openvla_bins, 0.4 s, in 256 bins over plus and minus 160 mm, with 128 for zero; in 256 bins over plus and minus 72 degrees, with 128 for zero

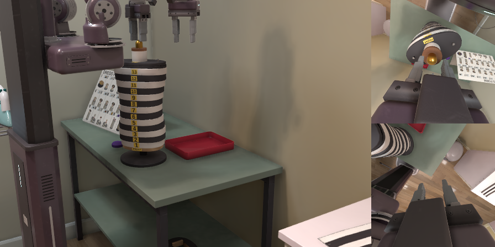R -3 -281 1441, 1 96 29, 96 7 -27, 45. L -179 -327 1651, 0 96 28, -67 -21 71, 46. Base. Camera 1366, -1 -96 -28

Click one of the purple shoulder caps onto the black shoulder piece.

128 128 128 128 128 128 122 95 110 166 128 84 115 200 128 128 128
